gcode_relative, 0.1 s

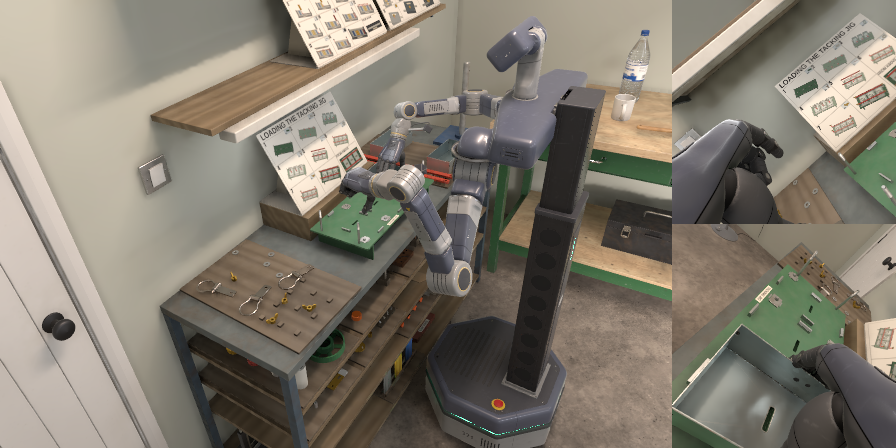R 455 -24 108, -1 0 -100, -2 100 0, 96, tips 16 -14 122, 21 110 122, 4 100 125, -13 100 121, -28 101 104. L 329 430 311, 46 -13 -88, -85 23 -48, 51, tips 15 -2 124, 14 -92 125, 6 -44 74, -10 -40 66, -21 -39 59. Base. Camera -330 1395 1038, 50 -66 -57, -83 -56 -7

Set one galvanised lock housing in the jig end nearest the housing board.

T1 G91 G1 X0.0 Y0.0 Z0.0 A0.0 B0.0 C0.0 S92.1
T1 M100 (thumb) 4.0 -15.0 -3.0
T1 M100 (index) 1.0 13.0 -4.0
T1 M100 (middle) 0.0 6.0 0.0
T1 M100 (ring) 1.0 4.0 -1.0
T1 M100 (little) -1.0 2.0 -1.0
